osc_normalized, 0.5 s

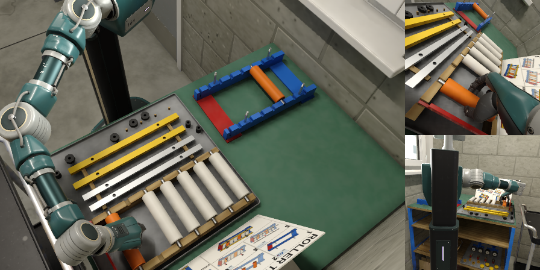R 478 -532 45, -4 -9 -100, 37 92 -9, 32, tips 15 23 124, 24 70 126, 6 70 125, -10 40 65, -21 39 58. Base. Camera 746 -657 1013, -25 45 -86, 83 55 5

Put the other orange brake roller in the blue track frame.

[-0.006, 0.018, 0.451, -0.008, -0.002, 0.002, 0.67, 0.007, 0.066, -0.035, -0.002, -0.042, -0.020, -0.002, -0.043, -0.021, 0.001, -0.001, -0.026, 0.004, 0.002, -0.015, 0.000, 0.000, 0.000]
